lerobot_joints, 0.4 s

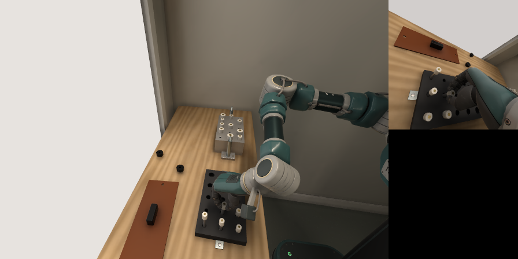R joints 97 11 -101 96 -119 95 -67, 549 65 924, 0 -1 -100, 89 -45 0, 8, tips 15 33 124, 23 55 125, 5 58 125, -10 41 59, -21 40 54. Torso joints 640. Base. Camera 583 391 1439, 13 -80 -59, -99 -15 -1
{"j1.pos": 96.6, "j2.pos": 10.8, "j3.pos": -100.9, "j4.pos": 96.3, "j5.pos": -118.8, "j6.pos": 94.6, "j7.pos": -67.0, "grip.pos": 8, "thumb_x.pos": 15.2, "thumb_y.pos": 33.4, "thumb_z.pos": 124.4, "index_x.pos": 23.4, "index_y.pos": 55.1, "index_z.pos": 125.2, "middle_x.pos": 5.5, "middle_y.pos": 57.8, "middle_z.pos": 125.2, "ring_x.pos": -9.8, "ring_y.pos": 40.5, "ring_z.pos": 58.9, "little_x.pos": -21.1, "little_y.pos": 40.0, "little_z.pos": 53.7, "t1.pos": 639.5, "forward.pos": 0.0, "left.pos": 0.0, "turn_left.pos": 0.0}

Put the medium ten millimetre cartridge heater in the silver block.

{"j1.pos": 100.9, "j2.pos": 12.8, "j3.pos": -97.8, "j4.pos": 97.5, "j5.pos": -114.6, "j6.pos": 97.7, "j7.pos": -68.9, "grip.pos": 0, "thumb_x.pos": 16.2, "thumb_y.pos": 47.2, "thumb_z.pos": 120.1, "index_x.pos": 21.8, "index_y.pos": 48.6, "index_z.pos": 122.8, "middle_x.pos": 5.4, "middle_y.pos": 50.2, "middle_z.pos": 121.9, "ring_x.pos": -9.8, "ring_y.pos": 41.6, "ring_z.pos": 56.3, "little_x.pos": -21.0, "little_y.pos": 40.0, "little_z.pos": 52.2, "t1.pos": 639.6, "forward.pos": 0.0, "left.pos": 0.0, "turn_left.pos": 0.0}
